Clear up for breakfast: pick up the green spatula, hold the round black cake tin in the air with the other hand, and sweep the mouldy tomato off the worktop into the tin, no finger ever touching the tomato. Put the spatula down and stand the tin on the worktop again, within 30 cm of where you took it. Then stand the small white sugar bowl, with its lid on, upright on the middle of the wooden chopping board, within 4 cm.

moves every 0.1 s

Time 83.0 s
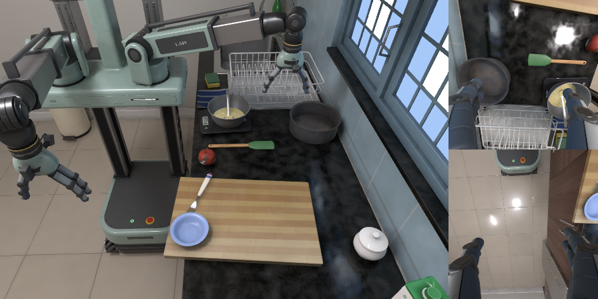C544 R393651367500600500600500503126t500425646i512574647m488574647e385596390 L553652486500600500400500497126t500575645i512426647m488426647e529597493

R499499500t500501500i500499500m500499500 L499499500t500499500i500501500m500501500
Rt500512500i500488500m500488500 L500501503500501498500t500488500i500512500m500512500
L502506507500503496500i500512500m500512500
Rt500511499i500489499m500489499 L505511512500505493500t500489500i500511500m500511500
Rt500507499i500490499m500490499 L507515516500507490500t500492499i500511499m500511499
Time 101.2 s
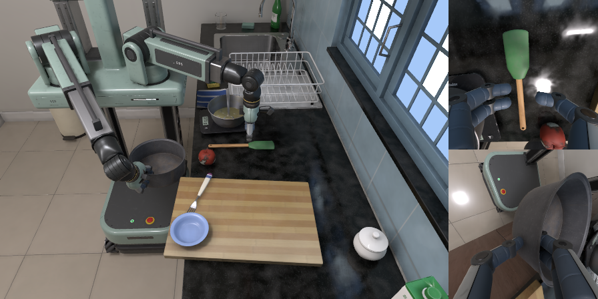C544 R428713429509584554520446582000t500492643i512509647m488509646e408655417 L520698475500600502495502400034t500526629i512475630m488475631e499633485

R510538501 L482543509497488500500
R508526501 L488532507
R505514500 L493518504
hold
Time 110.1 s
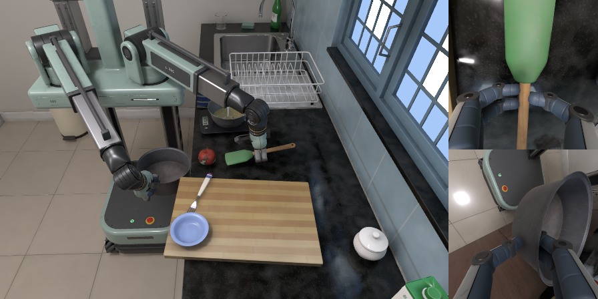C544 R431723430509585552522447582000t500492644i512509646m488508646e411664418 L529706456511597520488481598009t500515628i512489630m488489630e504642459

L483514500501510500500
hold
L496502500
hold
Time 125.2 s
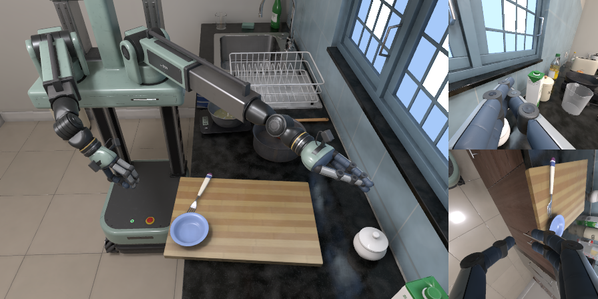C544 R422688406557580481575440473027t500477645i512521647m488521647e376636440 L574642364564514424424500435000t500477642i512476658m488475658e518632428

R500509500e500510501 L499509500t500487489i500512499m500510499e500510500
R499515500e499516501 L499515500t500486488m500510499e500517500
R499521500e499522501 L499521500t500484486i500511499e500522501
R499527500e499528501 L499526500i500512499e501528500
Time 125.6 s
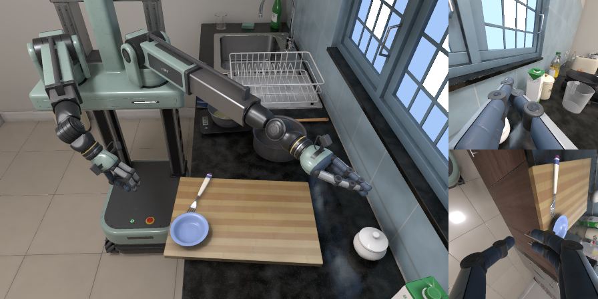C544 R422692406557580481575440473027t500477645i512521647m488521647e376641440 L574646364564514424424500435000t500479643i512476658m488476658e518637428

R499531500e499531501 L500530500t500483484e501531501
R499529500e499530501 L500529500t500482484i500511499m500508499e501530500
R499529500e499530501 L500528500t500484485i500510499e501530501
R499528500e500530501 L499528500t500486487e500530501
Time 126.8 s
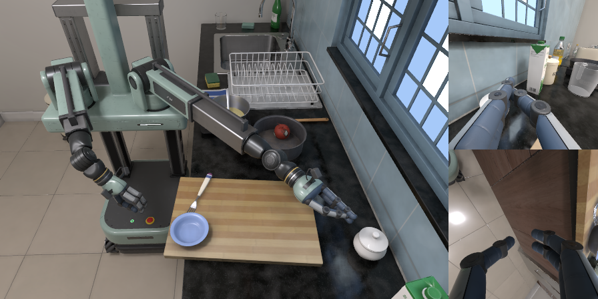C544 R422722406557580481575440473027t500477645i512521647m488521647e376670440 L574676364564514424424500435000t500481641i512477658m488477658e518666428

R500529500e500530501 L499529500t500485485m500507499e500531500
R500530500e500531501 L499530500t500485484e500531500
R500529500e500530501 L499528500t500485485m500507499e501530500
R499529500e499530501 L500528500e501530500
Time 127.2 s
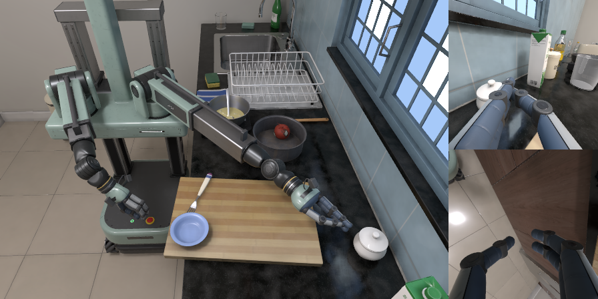C544 R422731406557580481575440473027t500477645i512521647m488521647e376680440 L574686364564514424424500435000t500481640i512478658m488479657e518676428

R499528500e499530501 L500528500t500481482i500507499e501530500
R499529500e499530501 L500529500t500483485e501531500
R499528500e499530501 L499528500t500484486e500530500
R499525500e500527501 L499525500e500527500
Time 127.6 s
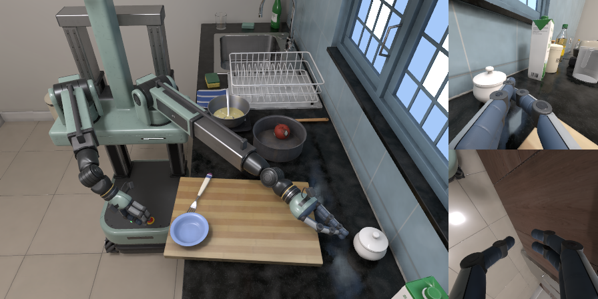C544 R422741406557580481575440473027t500477645i512521647m488521647e376690440 L574695364564514424424500435000t500482641i512478658m488479657e518685428

R500520500e500522501 L499519500e500522500
R500513500 L499513500
R500507500
Lt500482483
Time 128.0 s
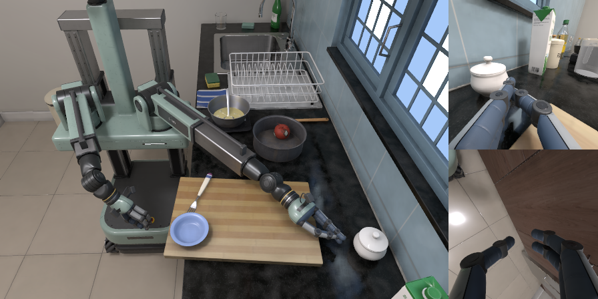C544 R422746406557580481575440473027t500477645i512521647m488521647e376695440 L574701364564514424424500435000t500481641i512478658m488479657e518691428

Lt500483485
Lt500485486
Lt500486488
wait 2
L507501491t500486488
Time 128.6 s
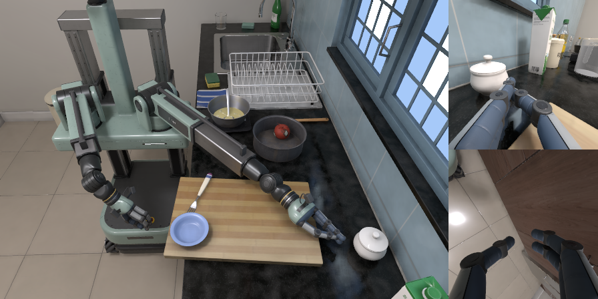C544 R422747406557580481575440473027t500477645i512521647m488521647e376695440 L574701364564514424424500435000t500482641i512478658m488479657e518691428

L514503483
L520505477500501499500t500485487
L521505478t500486488
L520505483t500486487
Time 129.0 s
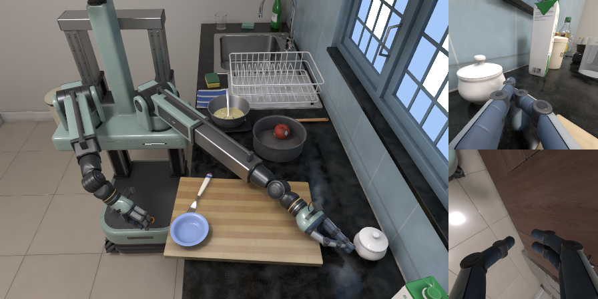C544 R422747406557580481575440473027t500477645i512521647m488521647e376695440 L580703357563514424423500436000t500482641i512478658m488479657e523693422

L518504489t500485487
L515502497500499500500t500486487
L513501504500498500500t500485487
L512499509
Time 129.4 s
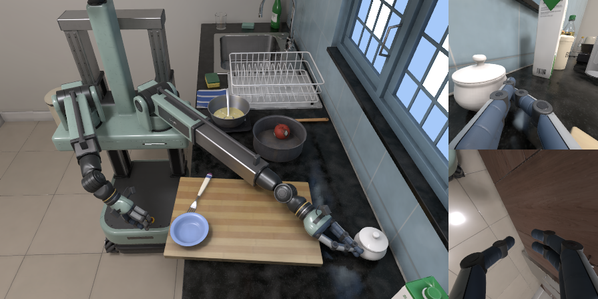C544 R422747406557580481575440473027t500477645i512521647m488521647e376696440 L585704356564514425424500435000t500482641i512478658m488480657e528694420

L511499512500498500500t500485486
L512499513500498500500t500485487
L511499512500498500500t500485486
L511499512500498500500t500485487
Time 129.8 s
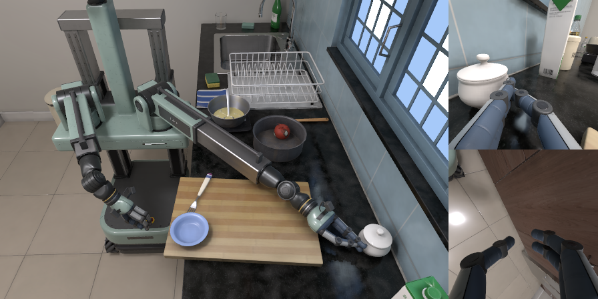C544 R422747406557580481575440473027t500477645i512521647m488521647e376696440 L589704360566514426425500434000t500482641i512478658m488480657e531694422

L511499511500498500500t500485486
L508499508500498500500t500485487
Lt500484486
Lt500485487
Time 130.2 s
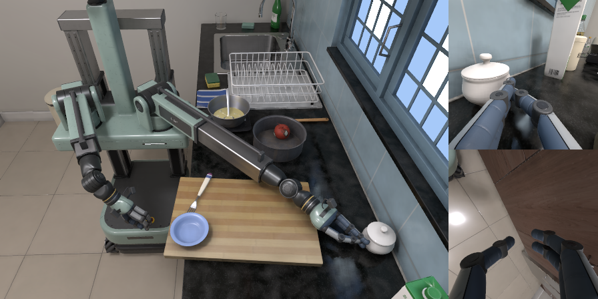C544 R422747406557580481575440473027t500477645i512521647m488521647e376696440 L592704362567514427426500432000t500482641i512478658m488480657e533694424

Lt500484486
Lt500485486
Lt500484486
Lt500485486
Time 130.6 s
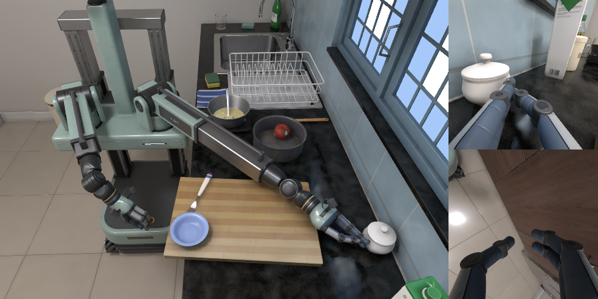C544 R422747406557580481575440473027t500477645i512521647m488521647e376696440 L592704362567514427427500432000t500482641i512478658m488479657e533694424

L500499501
L501499502t500485487
L502499503
L503498504500499500500t500485488
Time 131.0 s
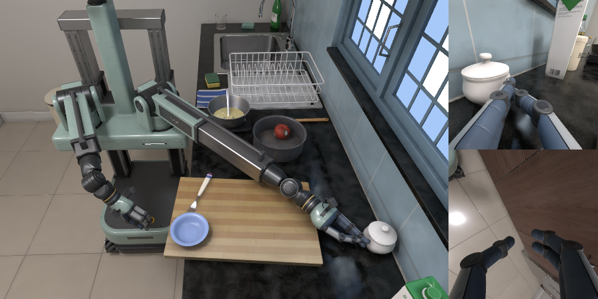C544 R422747406557580481575440473027t500477645i512521647m488521647e376696440 L593704363567514427427500432000t500482641i512478658m488479657e533694424

L503498505i500506499
L504498505
L504498505t500485487m500505500
L505498505t500485487
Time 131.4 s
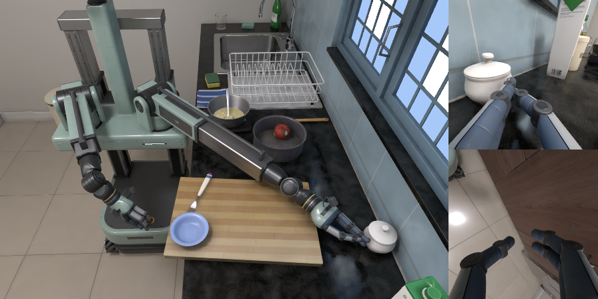C544 R422747406557580481575440473027t500477645i512521647m488521647e376696440 L593704364567514428427500432000t500482641i512479657m488481657e533694425

L499499499
Lt500484486m500501500
Lt500484487m500501500
Lt500484486
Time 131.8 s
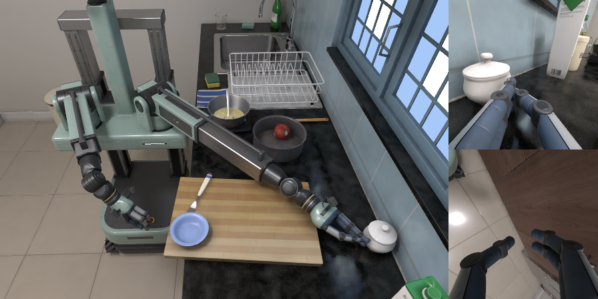C544 R422747406557580481575440473027t500477645i512521647m488521647e376696440 L593704364568514428427500432000t500482641i512479657m488480658e533694425

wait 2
L501498502
L500498505t500482484
L500498508t500482485
L500498511t500484486
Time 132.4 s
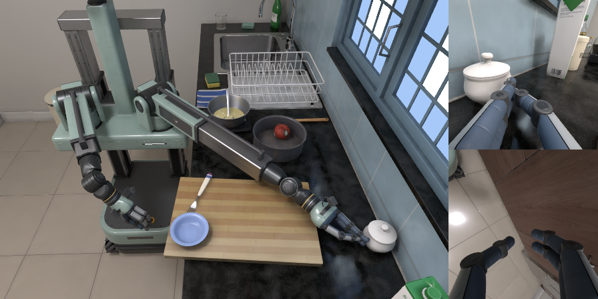C544 R422747406557580481575440473027t500477645i512521647m488521647e376696440 L593704364568514428427500432000t500482641i512479657m488480658e533694425

L501498512t500483485
L501498512t500482484
L501498512t500483485
L501498512t500482484m500503500
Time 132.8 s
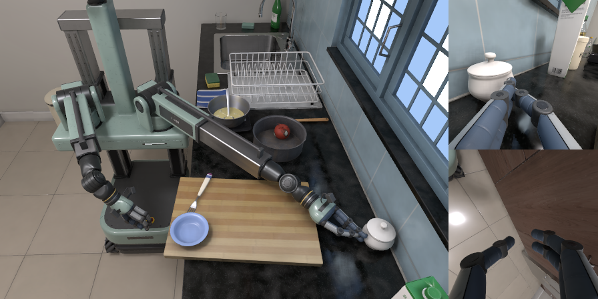C544 R422747406557580481575440473027t500477645i512521647m488521647e376696440 L592704368567514428427500432000t500482641i512479657m488480657e532694429

L502498512t500483485m500504499
L501498512t500482484m500505499
L501498511m500503500
L501499511m500501500
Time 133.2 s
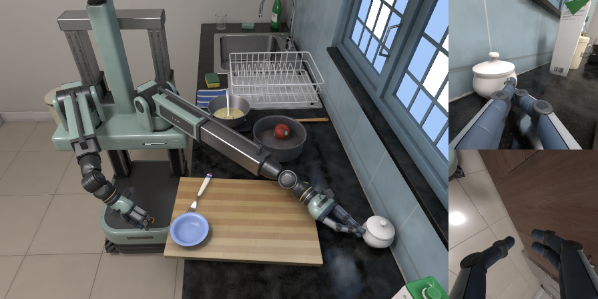C544 R422747406557580481575440473027t500477645i512521647m488521647e376696440 L592704371568514428427500432000t500482641i512479657m488481657e532694432

L501499512
L502499512t500482484m500504500
L502498510t500483484m500503500
L502498507t500482484m500504500
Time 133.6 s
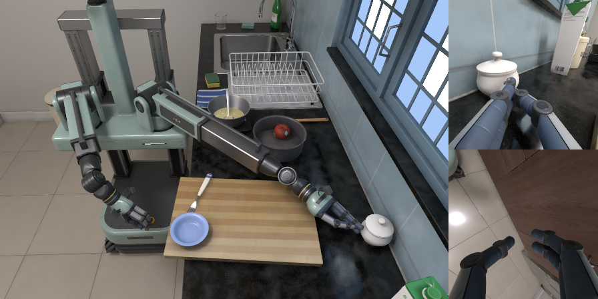C544 R422747406557580481575440473027t500477645i512521647m488521647e376696440 L592704375567514428427500432000t500482641i512479657m488481657e531694435

Lt500483484m500506499
Lt500482484
hold
Lt500483484m500505499
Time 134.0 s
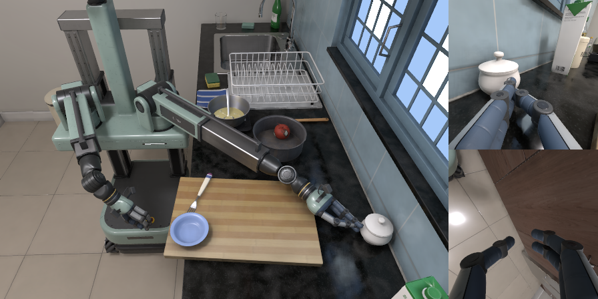C544 R422747406557580481575440473027t500477645i512521647m488521647e376696440 L592704376568514428427500432000t500483641i512479657m488481657e531694436

hold
L501498498t500482483
L495498491t500482483
L490498483499501499500
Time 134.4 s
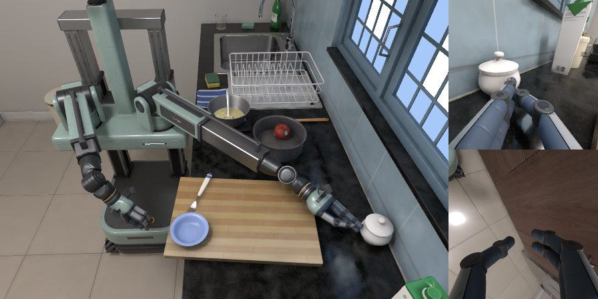C544 R422747406557580481575440473027t500477645i512521647m488521647e376696440 L592704375568514428427500432000t500483641i512480657m488481657e531694435

L492498476t500483484
L498498473t500484485
L505498474
L509498478500499500500
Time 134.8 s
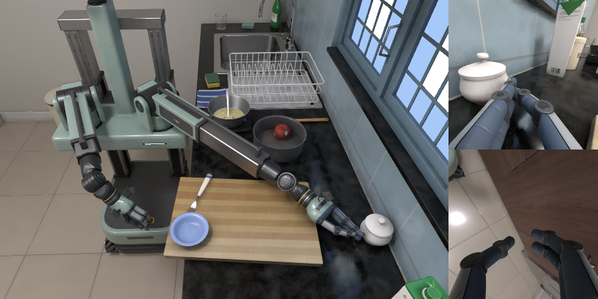C544 R422747406557580481575440473027t500477645i512521647m488521647e376696440 L591704367567513427426500432000t500484641i512480657m488481657e531694429

L510498488500498500500
L510498498
hold
L503498503500499500500
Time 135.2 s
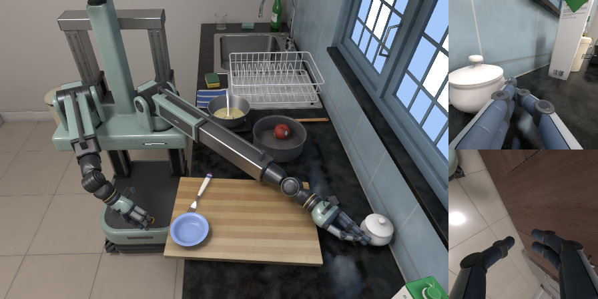C544 R422747406557580481575440473027t500477645i512521647m488521647e376696440 L594704365568513428428500431000t500484641i512480657m488481657e534694425

Lt500481483
Lt500480482
Lt500483484
hold
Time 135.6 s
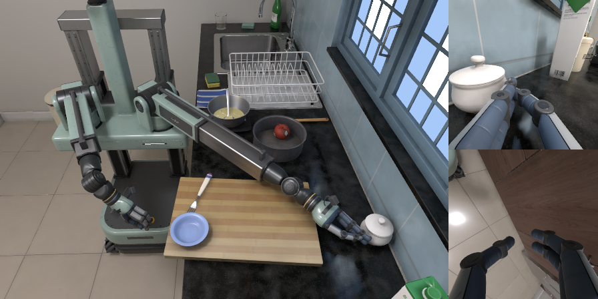C544 R422747406557580481575440473027t500477645i512521647m488521647e376696440 L594704365569513429428500431000t500484641i512481657m488481657e534694425

L500499501
L502499502
L503499503
L503499504500499500500t500482484
L503499504
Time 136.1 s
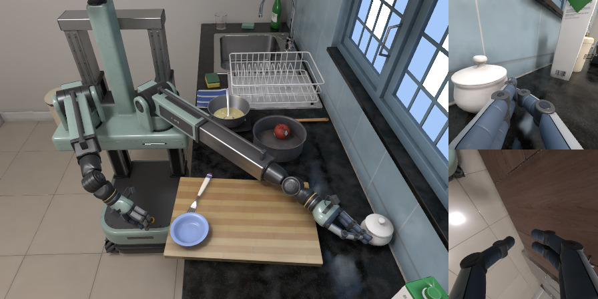C544 R422747406557580481575440473027t500477645i512521647m488521647e376696440 L595704366569513429428500431000t500484641i512481657m488482657e534694426

L504499505t500481483
L499499500500500500500t500480482
Lt500482484m500504499
hold
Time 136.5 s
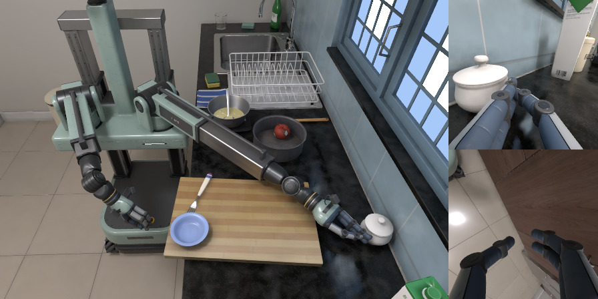C544 R422747406557580481575440473027t500477645i512521647m488521647e376696440 L595704366569514429428500430000t500484641i512481657m488483657e534694426

Lm500504500
hold
L500498500m500503500
hold
L499498502t500482483
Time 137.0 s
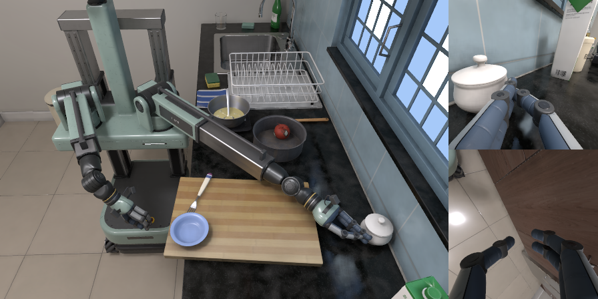C544 R422747406557580481575440473027t500477645i512521647m488521647e376696440 L595704366569514429428500430000t500483640i512481657m488482657e534694426

L499498506t500481482
L499498509t500484485
L499498510
L499499510
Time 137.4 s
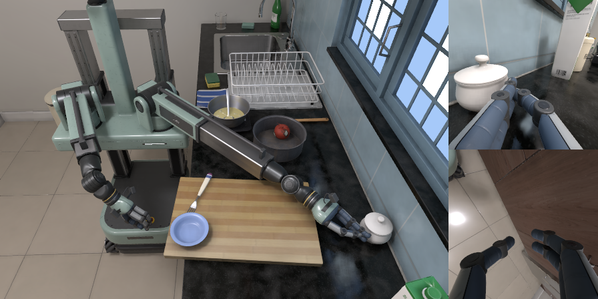C544 R422747406557580481575440473027t500477645i512521647m488521647e376696440 L595704368569514429428500430000t500483640i512481657m488483657e534694428

L499499510
L499499510t500484485
L500499511
L500499511
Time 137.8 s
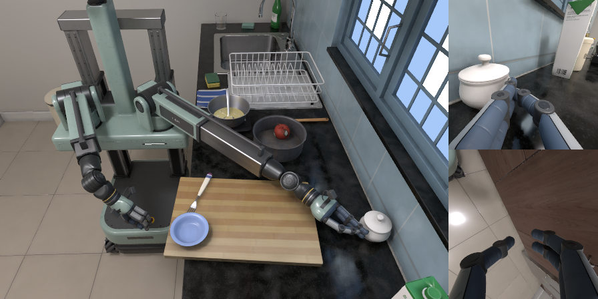C544 R422747406557580481575440473027t500477645i512521647m488521647e376696440 L594704371569514429428500430000t500484641i512481657m488483657e533694431

L500499512
L500499512t500483485
L501499513t500481483
L501499513t500482485m500502500
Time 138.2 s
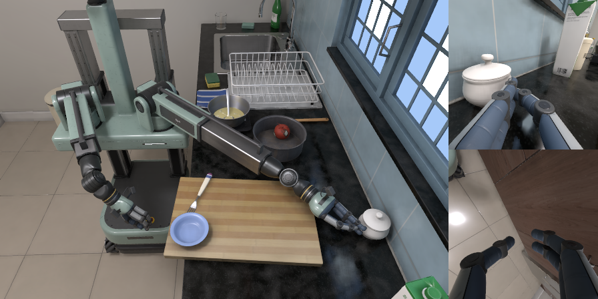C544 R422747406557580481575440473027t500477645i512521647m488521647e376696440 L594704374569514429428500431000t500484641i512482657m488484657e533694434

L501499513
L501499513i500503500
L502499512
L502499512
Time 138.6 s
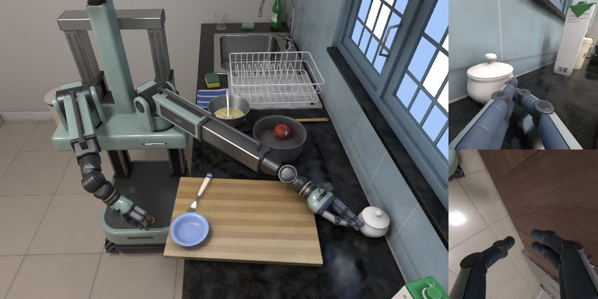C544 R422747406557580481575440473027t500477645i512521647m488521647e376696440 L593704378569514429428500431000t500483641i512482657m488485657e532694437

L502499512
L502499513t500479482
L502499513t500483485
L502499512t500481483
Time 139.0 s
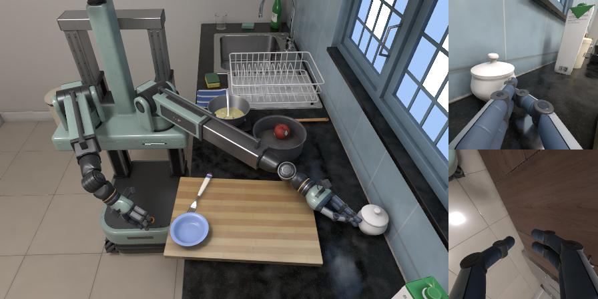C544 R422747406557580481575440473027t500477645i512521647m488521647e376696440 L593704381569514428428500431000t500482641i512482657m488484657e531694440

L502499513
L503499513t500482484
L503499513t500484485
L503499512t500481483
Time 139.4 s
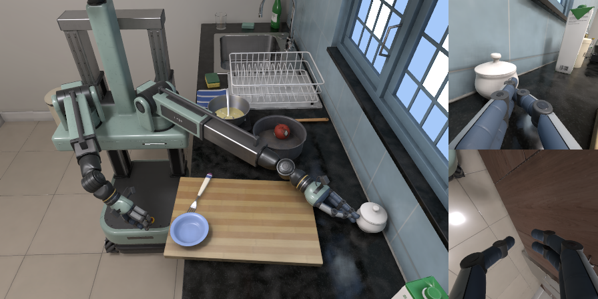C544 R422747406557580481575440473027t500477645i512521647m488521647e376696440 L592704385569514429428500431000t500483641i512482657m488484657e531694444

L502499512
L502499509
hold
Lt500482484
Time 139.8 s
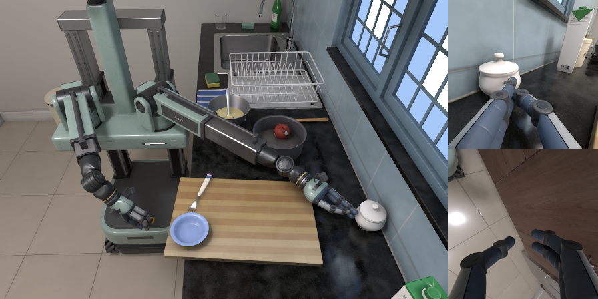C544 R422747406557580481575440473027t500477645i512521647m488521647e376696440 L592704388569514429428500431000t500482640i512481657m488483657e530694446

L503499501t500484485
Lt500482484
Lt500481482
L500499502t500484485
L490499507500498500500t500483484
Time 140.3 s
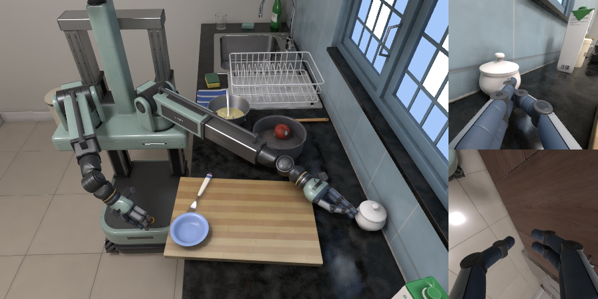C544 R422747406557580481575440473027t500477645i512521647m488521647e376696440 L592704388569514429428500430000t500481640i512480657m488483657e530694446

L481498513500496500500t500482483
L473497520500495500500t500483485
L474495524500495499500
L482494526500495499500
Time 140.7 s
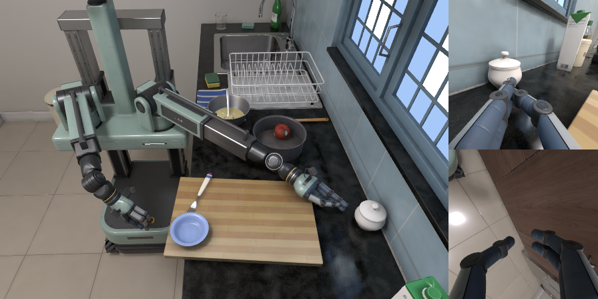C544 R422747406557580481575440473027t500477645i512521647m488521647e376696440 L585703395573513433432500427000t500481640i512480658m488481657e522693450

L490495523500496500500t500484486
L496496516500497500500i500505499
Lm500505499
Lt500485487
